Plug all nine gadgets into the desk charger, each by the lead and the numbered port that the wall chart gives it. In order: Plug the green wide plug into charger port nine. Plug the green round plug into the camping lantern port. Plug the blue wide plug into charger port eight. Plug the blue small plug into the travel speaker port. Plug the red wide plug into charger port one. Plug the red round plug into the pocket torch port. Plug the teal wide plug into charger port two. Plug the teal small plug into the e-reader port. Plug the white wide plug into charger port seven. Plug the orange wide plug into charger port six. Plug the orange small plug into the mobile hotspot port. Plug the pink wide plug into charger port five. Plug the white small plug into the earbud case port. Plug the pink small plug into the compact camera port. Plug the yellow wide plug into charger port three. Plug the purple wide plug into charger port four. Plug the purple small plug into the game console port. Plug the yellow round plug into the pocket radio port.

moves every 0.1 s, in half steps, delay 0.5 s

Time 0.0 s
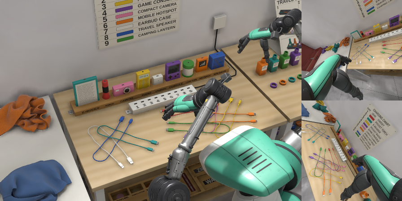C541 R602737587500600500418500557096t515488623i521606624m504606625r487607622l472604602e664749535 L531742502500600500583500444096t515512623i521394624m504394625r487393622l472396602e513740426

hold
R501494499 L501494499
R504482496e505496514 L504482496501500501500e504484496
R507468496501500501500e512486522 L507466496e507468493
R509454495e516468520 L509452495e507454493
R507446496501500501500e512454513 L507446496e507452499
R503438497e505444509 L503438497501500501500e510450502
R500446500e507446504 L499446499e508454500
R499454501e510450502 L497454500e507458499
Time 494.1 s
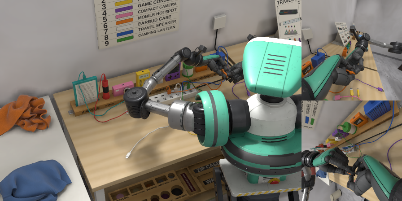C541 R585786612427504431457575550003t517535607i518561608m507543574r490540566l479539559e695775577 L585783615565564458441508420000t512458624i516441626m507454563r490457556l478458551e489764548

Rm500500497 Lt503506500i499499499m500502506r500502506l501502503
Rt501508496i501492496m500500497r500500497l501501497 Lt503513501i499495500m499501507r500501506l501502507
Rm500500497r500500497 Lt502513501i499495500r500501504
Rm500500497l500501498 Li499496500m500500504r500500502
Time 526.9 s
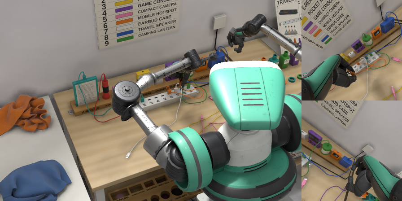C541 R597772645500600500460500592010t518529606i517565608m506544574r490540566l479539559e666745566 L536780597500600500540500408000t514464625i517446626m506456566r490458558l479459553e480732517

hold
hold
L495506488
L490516477
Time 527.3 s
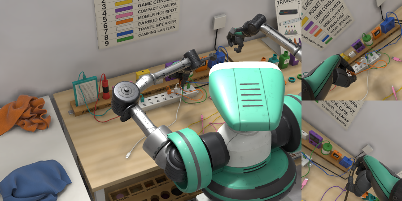C541 R596772645500600500460500592010t518529606i517565608m506544574r490540566l479539559e666745566 L536780597500600500540500408000t514464624i517446626m506456566r490458558l479459553e480732517

L480530455
L473542438
L465554421
L461560411e441522440
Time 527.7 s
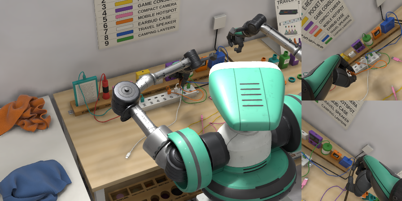C541 R596772645500600500460500592010t518529606i517565608m506544574r490540566l479539559e666745566 L536780597500600500540500408000t514464624i517446626m506456566r490458558l479459553e480732517

L460564407t501490498i501509497e446522436
L461566411t501489497i501510496m500500499l500499499e451524436
L469566422t502487497i502512496m500499498r500499499e464528446
L478564441t502489497i502510497r500499498l500499498e475528461
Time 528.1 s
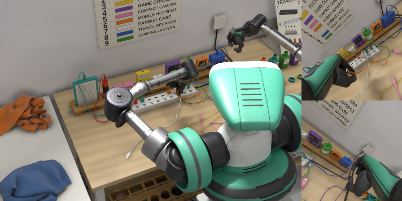C541 R596772645500600500460500592010t518529606i517565608m506544574r490540566l479539559e666745566 L531787587500600500540500408000t514464624i517446626m506456566r490458558l479459553e473734512

L491562464t502492498i501508498m500500499r500500499l500500499e489528483
L502564482m500501501l501500501e499528501
L507558496t501492498i500509497r500501501
L508548500t501491498l501501501
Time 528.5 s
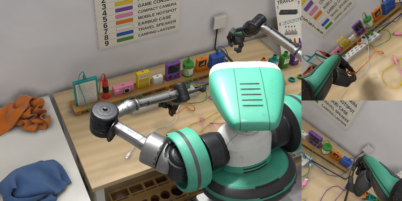C541 R596772645500600500460500592010t518529606i517565608m506544574r490540566l479539559e666745566 L523800569500600501540500408000t514464625i516446626m506456565r490458558l478459553e462739500

L508532503500498500500
L507522502
L503512500
L500504500
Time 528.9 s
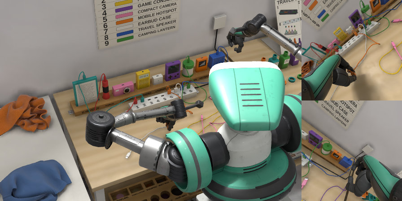C541 R596772645500600500460500592010t518529606i517565608m506544574r490540566l479539559e666745566 L522813562500600500540500408000t514464625i517445627m506456565r490458557l478459552e459745495

hold
hold
hold
Lt501493498i501507498m500500501r500500501
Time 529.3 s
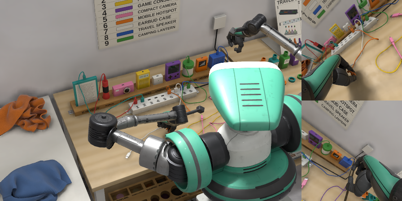C541 R596772645500600500460500592010t518529606i517565608m506544574r490540566l479539559e666746566 L523819563500600500541500409000t514464625i516446626m506456565r490458558l479459553e460749497

Lt500498499i500502499r500500501
Lt500501500i500499500m500500499r500500499
Lt500501500i500499500m500500499r500500499
Lt501502500i500498500
Li500498500
Lt500505499i499494499m500500502r500500501l500500501
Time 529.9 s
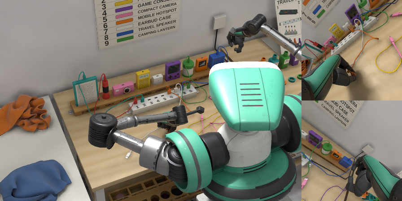C541 R596772645500600500460500592010t518529606i517565608m506544574r490540566l479539559e666746566 L523820563500600500541500409000t514464625i516445626m506456566r490458558l479460553e460749498

Lt501508499i499490499r500500502l500501502
Lt501511499i499487499m500502504r500503503l501502503
Lt501514500i500485500m500502504r500501505l501502503
Lt500512500i500487500m500502504
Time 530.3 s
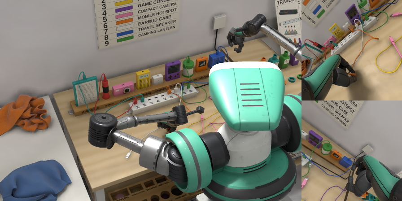C541 R596772645500600500460500592010t518529606i517565608m506544574r490540566l479539559e666746566 L523820563500600500541500409002t514466625i516444626m506456565r490459558l479460553e460749498

Lm500499505r500499503l500500502
Lr500500502
Lr500500502l500500501
Ll500500501
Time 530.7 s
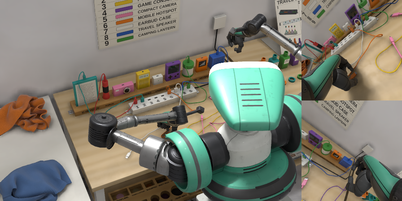C541 R596772645500600500460500592010t518529606i517565608m506544574r490540566l479539559e666746566 L523819563500600500541500409017t515476624i515432625m507457568r490460561l479461555e460749498

hold
Ll500499501
hold
Ll500499501
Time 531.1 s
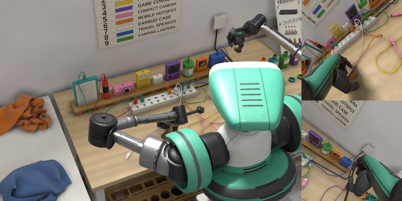C541 R596772645500600500460500592010t518529606i517565608m506544574r490540566l479539559e666746566 L523819563500600500541500409032t515486624i515421625m506457574r491460565l479462558e460749498

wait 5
L500498500
L500494500
L500488500
L500478500
L500468500
L500460500e499476496
L501454499
L500446500
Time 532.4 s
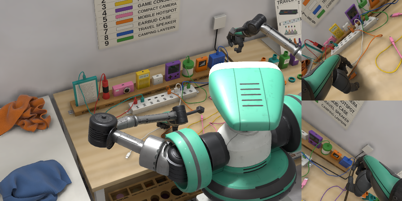C541 R596772645500600500460500592010t518529606i517565608m506544574r490540566l479539559e666746566 L523819563500600500541500409032t515486624i515421625m506457574r490460566l479461559e460749498

L499442499
L499440499
L500442500
L500452500e503472497
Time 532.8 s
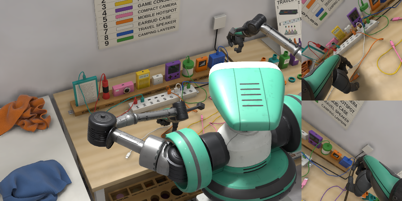C541 R596772645500600500460500592010t518529606i517565608m506544574r490540566l479539559e666745566 L523813563500600500541500409032t515486624i515421625m506457574r490460566l479461559e460746497

L500464500e499480496
L501480499e503488500
hold
hold
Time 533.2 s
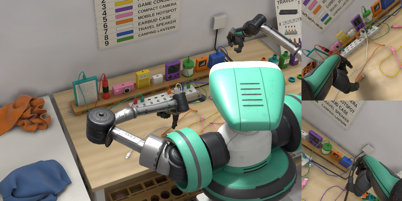C541 R596772645500600500460500592010t518529606i517565608m506544574r490540566l479539559e666745566 L523802563500600500541500409032t515486624i515421625m506457574r490460566l479461559e459741495

hold
hold
hold
Li500498500
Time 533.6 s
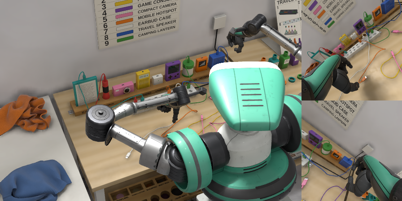C541 R596772645500600500460500592010t518529606i517565608m506544574r490540566l479539559e666746566 L523795563500600500541500409032t515486624i515421625m506457574r490460566l479461559e459738494

Lt500506501i499492501
Lt500515501i499483501
Lt500522499i500479499
Lt501519497i501483497
hold
Lt500505499
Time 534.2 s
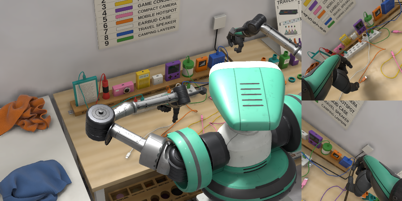C541 R596772645500600500460500592010t518529606i517565608m506544574r490540566l479539559e666745566 L523794563500600500541500409033t515486625i515420625m506457574r490460566l479461559e459737494

hold
hold
Rt500499501
Rt500497505i499504506
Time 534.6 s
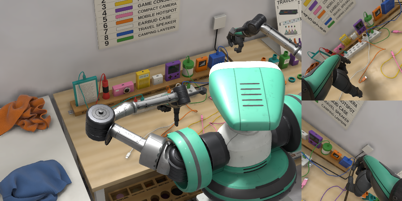C541 R596772645500600500460500592010t518529606i517565608m506544574r490540566l479539559e666745566 L523794563500600500541500409068t515509624i515396624m506457574r490460566l479461559e459737494

Rt500486514i497516515
Rt501475517i497531516
Rt500467512i499533508
Rt498473503
Rt497485498i501508498
hold
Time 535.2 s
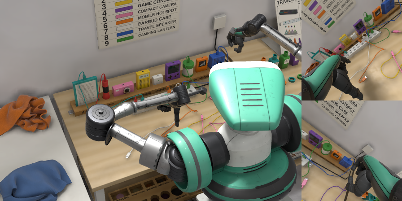C541 R596772645500600500460500592012t518528608i517566609m506544574r490540566l479539559e666745566 L523794563500600500541500409071t515512623i515396624m506457574r490460566l479461559e459737494

hold
hold
R499500496499498501500t499504501i500499500 L500500500500508500500t500495501i500501500
R495498491497496503500t499511501i500494500 L500502500501516501500t500489501i500507501
